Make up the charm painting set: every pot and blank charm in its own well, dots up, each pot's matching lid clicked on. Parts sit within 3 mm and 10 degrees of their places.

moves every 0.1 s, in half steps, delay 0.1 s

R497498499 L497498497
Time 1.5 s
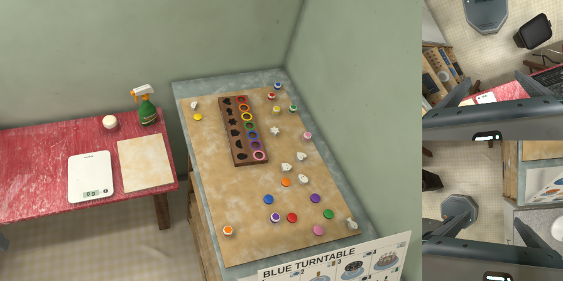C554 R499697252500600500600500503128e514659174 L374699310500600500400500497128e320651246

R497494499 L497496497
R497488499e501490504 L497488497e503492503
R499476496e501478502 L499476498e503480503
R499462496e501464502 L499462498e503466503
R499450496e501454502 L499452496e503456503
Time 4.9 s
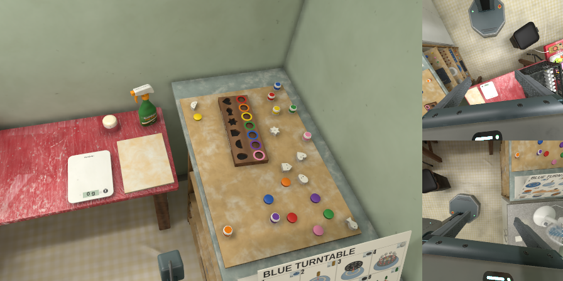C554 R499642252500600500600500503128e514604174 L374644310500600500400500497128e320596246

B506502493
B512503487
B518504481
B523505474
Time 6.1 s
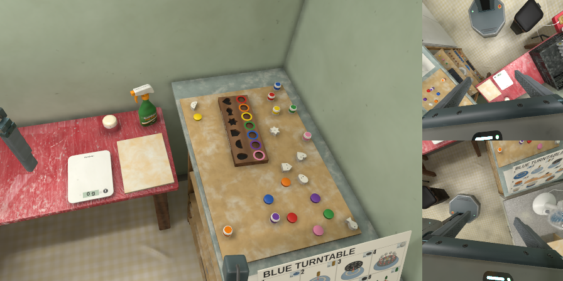C554 R514642251500600500597500476128e506604172 L409644340500600500403500524128e342596298

B559511435
B561512432
B563512429
B564512428
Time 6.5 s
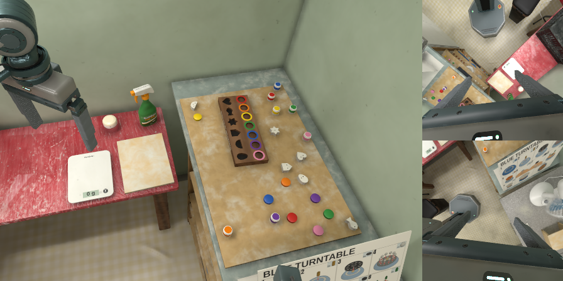C554 R524642249500600500591500458128e501604172 L439644356500600500409500542128e365596328

B566512427
B566512426
B567511425
B566511426
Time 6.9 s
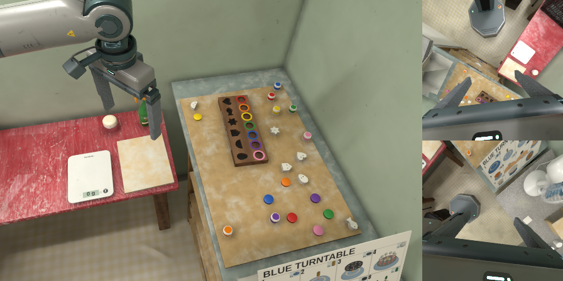C554 R534642243500600500579500439128e495604173 L474644367500600500421500561128e397596355

B566512427
B564512428
B563512429
B561511431
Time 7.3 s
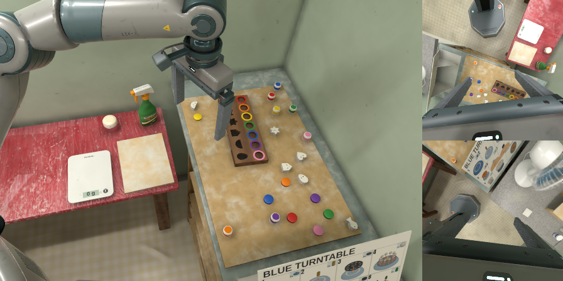C554 R543642236500600500565500424128e490604175 L511644369500600500435500576128e432596374

B559511434
B557511437
B554511440
B550510444
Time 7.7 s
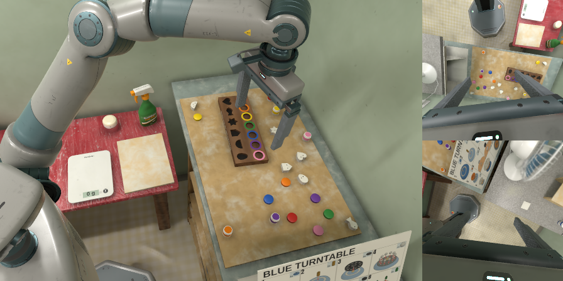C554 R550642227500600500549500413128e486604178 L543644364500600500451500587128e466596384

B546509449
B542508453
B537508458
B532507463
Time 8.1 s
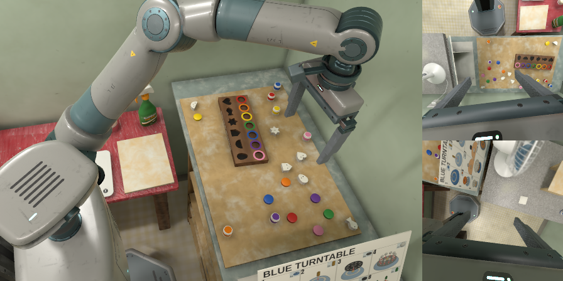C554 R554642220500600500535500406128e483604181 L567644357500600500465500594128e493596388

B528506468
B524505473
B518504479
B513503486
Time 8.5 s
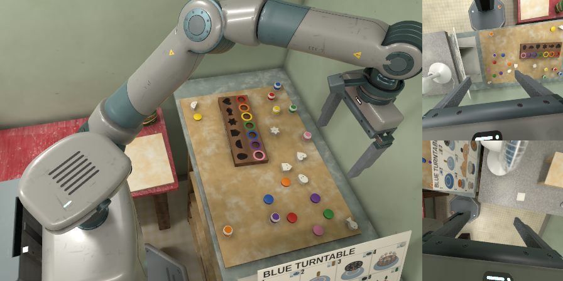C554 R555642215500600500526500403128e482604182 L582644350500600500474500597128e508596388

B508502492
hold
hold
hold
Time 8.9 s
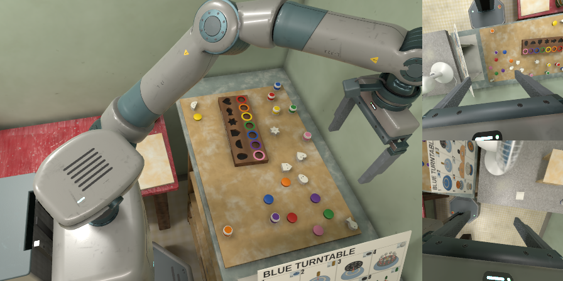C554 R556642214500600500525500403128e482604183 L585644349500600500475500597128e511596388

hold
hold
L497502503
L493504504500498500500
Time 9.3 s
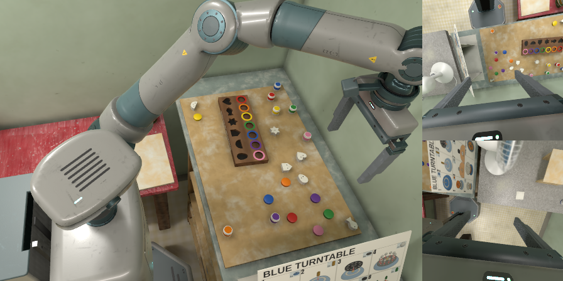C554 R556642214500600500525500403128e482604183 L584644349500600500475500597128e511596388

L487520505500496500500
L481542506500492500500
L477574508500490500500
L474596511500488500500e489500542
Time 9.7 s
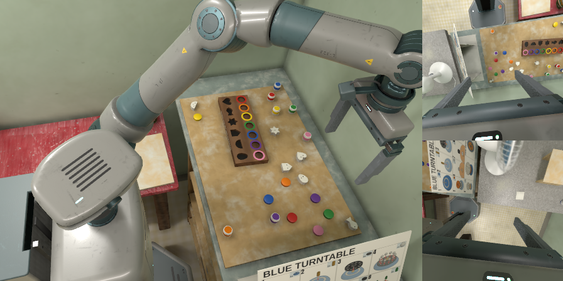C554 R555642214500600500525500403128e482604183 L582651349500600500472500596128e510596392

L472610512499488498500e491502541
L470616510499488498460e493504536
L470616510500488500460e498508532
L470616510498488501460e511520539
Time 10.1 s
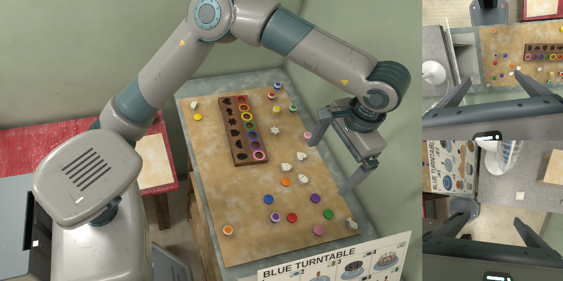C554 R556642214500600500525500403128e482604183 L579667351500600501466500594107e508596399

L472616510498488501460e521530544
L472618510498488501460
L472618510500488500500
L470618510500488500500
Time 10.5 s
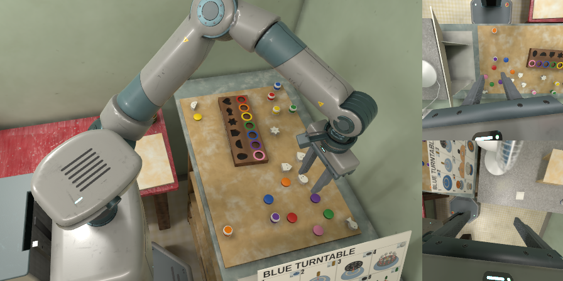C554 R556642214500600500525500403128e482604183 L574687352500600500459500591048e511601405

L470616510500488500500e530538526
L472616510500488500500e534544524
L475616508500490500500e541554528
L479618507500492500500e546560524
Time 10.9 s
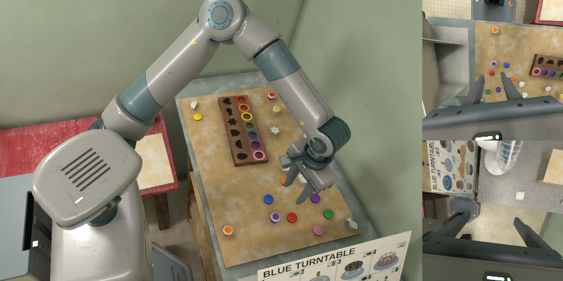C554 R556642214500600500525500403128e482604183 L570707353500600500453499588048e516607409

L485618505499494498500e549564519
L489616504499494498500e551574521
L491610503e549572515
L494598502e548574516
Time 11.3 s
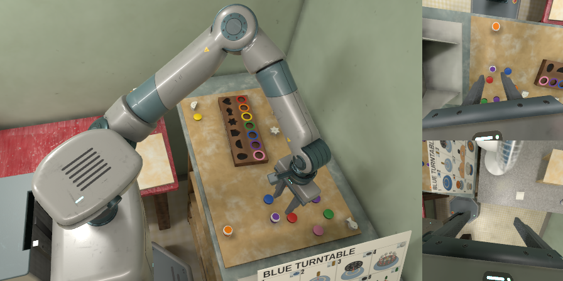C554 R556642214500600500525500403128e482604183 L568727354500600500449500586048e524618413

L496572501e537562515
L496546501e526550514
L498522501e514530510
Le506514504
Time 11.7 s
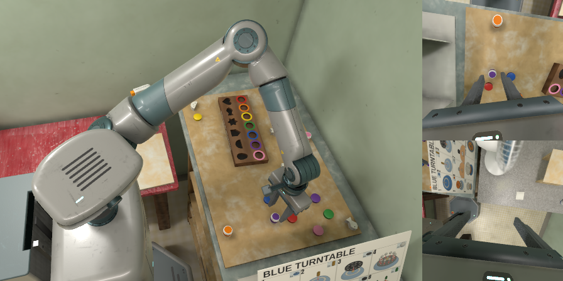C554 R556642214500600500525500403128e482604183 L568740354500600500449500586048e529627415

L498500501
hold
hold
hold
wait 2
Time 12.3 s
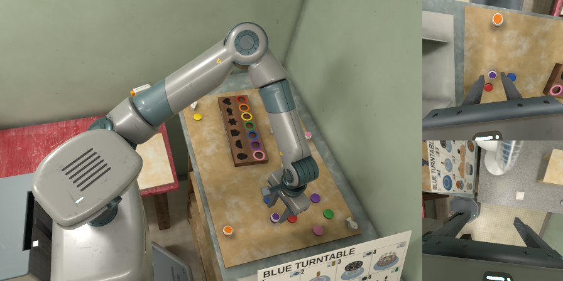C554 R556642214500600500525500403128e482604183 L568740354500600500449500586048e529627415

hold
L495496504
hold
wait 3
L501508502
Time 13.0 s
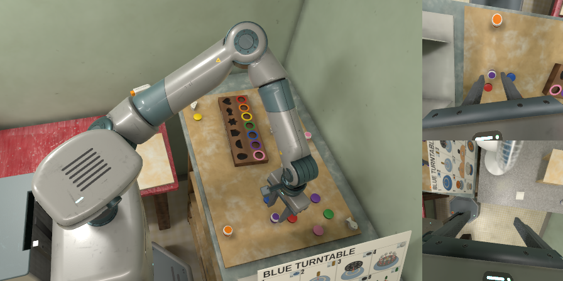C554 R556642214500600500525500403128e482604183 L567740354500600500449500586048e528627415

L503520503
L503534503
L503542503
L501546502e522542503
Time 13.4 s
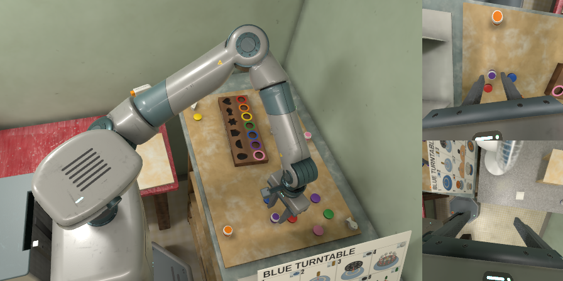C554 R556642214500600500525500403128e482604183 L568744355500600500449500586048e530630415

L499542503e521550512
L499532503
L499522503
hold
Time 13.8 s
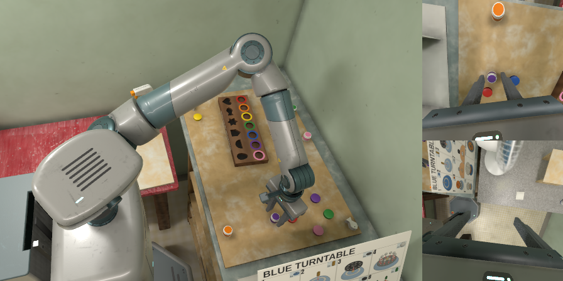C554 R556642215500600500525500403128e482604183 L569751355500600500449500586048e533636417

L498504501500500500478
hold
hold
L496500501
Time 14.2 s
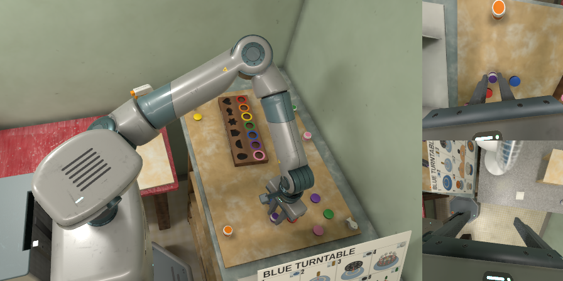C554 R556642214500600500525500403128e482604183 L569751355500600500449500586029e533637416

hold
L496500501498500501496
hold
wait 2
L495486510500496500500
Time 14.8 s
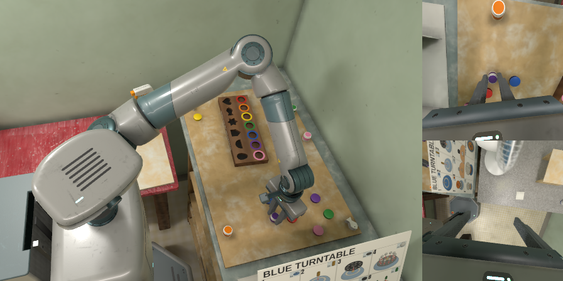C554 R556642214500600500525500403128e482604183 L569751355500600500449500586029e533637417

L494470525500490500500
L490446563500472500500
L484434601500452500500e436478591
L476446641500432500500e417504630
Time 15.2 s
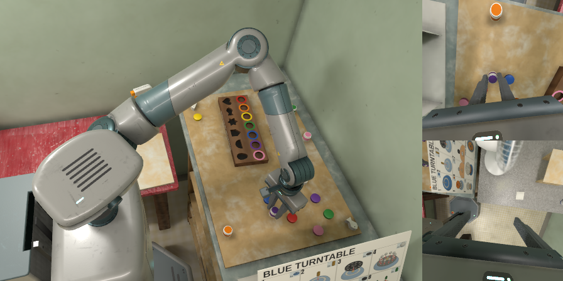C554 R556642214500600500525500403128e482604183 L568745363500600500438500579029e527633424

L471470668500420500500e405534650
L470490685500414500500e396554654
L469498688501412502500e390564643
L470498684503414501500e388560625
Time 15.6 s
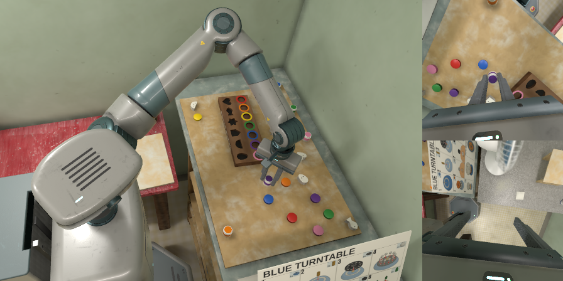C554 R556642215500600500525500403128e482604183 L563741392500600499409501541029e510640450

L470498673503416501500e391550602
L474500653503426501500e402552584
L477500630502438499500e418546564
L483500599502454499500
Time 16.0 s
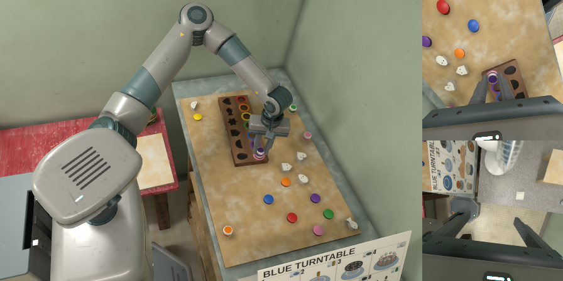C554 R555642215500600500525500403128e482604183 L559741418500600499400500498029e492649466

L488498572502466499500
L493498541502480499500
L496498520
L498504507500496500500
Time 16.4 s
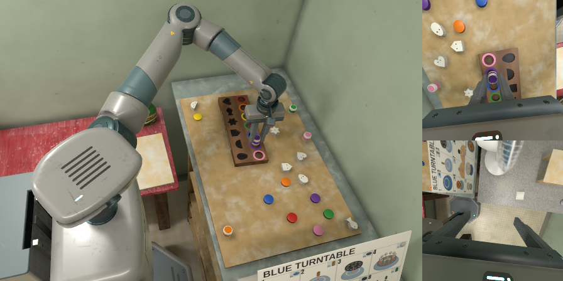C554 R556642215500600500525500403128e482604183 L558741428500600500402500482029e486651470

L499508503
hold
L498504501
hold
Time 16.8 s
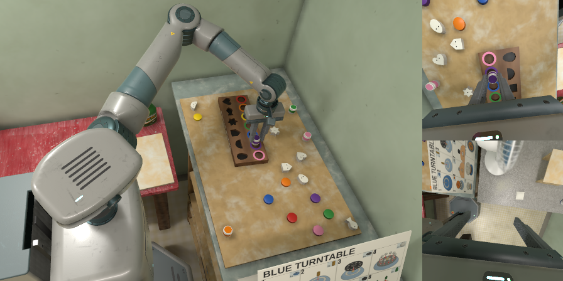C554 R556642215500600500525500403128e482604183 L558742428500600500402500482029e487652470

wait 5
L497498499
hold
hold
L501500497
L506502498
L506508498
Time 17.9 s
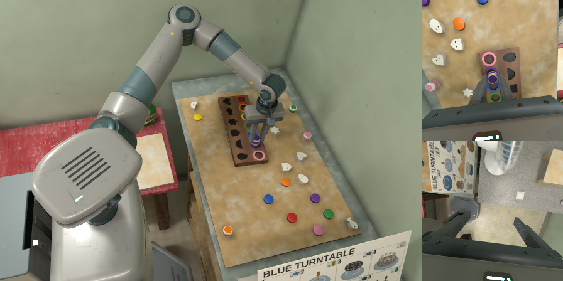C554 R556642215500600500525500403128e482604183 L558743428500600499402500482029e487652470

L504510499
L500516500
L498518501
L496518501
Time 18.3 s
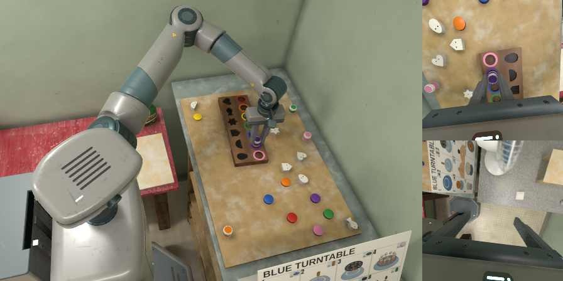C554 R556642215500600500525500403128e482604183 L559745428500600499402500482029e488653470

L498514501
L497512503
hold
hold
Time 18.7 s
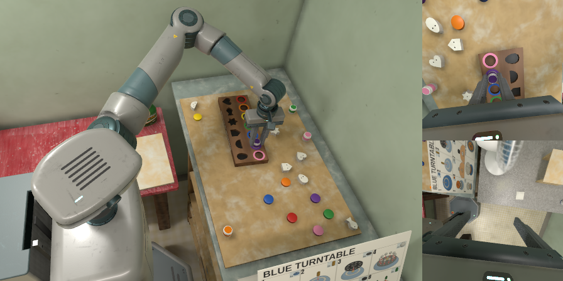C554 R556642214500600500525500403128e482604183 L559747428500600499402500482029e489654470

hold
L497500503502500499510
L497496503502500499508
L498484501
L498468501
